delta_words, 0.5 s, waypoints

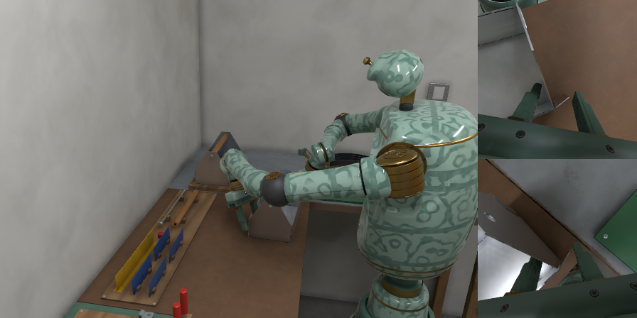R 238 735 1526, -28 90 33, 73 -2 68, 49. L 48 736 1289, 29 90 -32, -73 -1 -68, 48. Base. Camera 786, 0 37 93, 100 -1 0

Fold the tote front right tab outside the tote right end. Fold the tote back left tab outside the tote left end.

R down 6 near 1 tipaway 1 cw 2 tipleft 3 L down 8 near 1 tipnear 2 cw 2 tipright 2 B500500500
